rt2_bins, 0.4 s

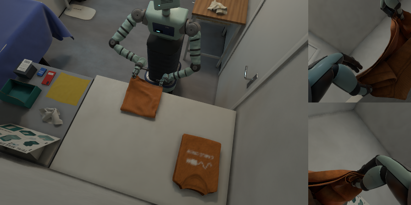R 585 -97 92, 97 1 -25, 25 0 97, 0, tips 13 30 105, 17 43 106, 2 42 105. L 551 112 -8, 100 0 6, 6 0 -100, 45, tips 13 -10 105, 17 -68 106, 4 -68 105. Base. Camera 1285 292 1315, -40 -13 -91, -32 95 1

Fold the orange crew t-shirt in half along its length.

0 128 128 128 128 128 128 255 128 128 128 128 128 128 128 128 128 127 128 143 128 136 128 113 128 128 128 128 128 128 128 128 128 128 128 128
